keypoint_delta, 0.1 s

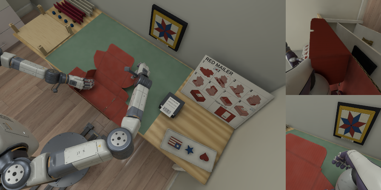R 0 884 530, -39 87 31, 49 -9 87, 70, tips 15 5 124, 21 89 125, 4 89 125, -12 90 122, -27 88 109. L -319 1018 519, 47 67 57, -78 2 62, 52, tips 15 -13 125, 21 -80 125, 4 -80 125, -13 -81 122, -27 -82 110. Base. Camera 1837, 5 92 39, 100 -5 0

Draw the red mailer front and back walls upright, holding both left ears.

R475502523498501496503501504t500500500m500500500r500500500l499503499 L501512501491500505498504500t500500500i506498501r500500500l500500500
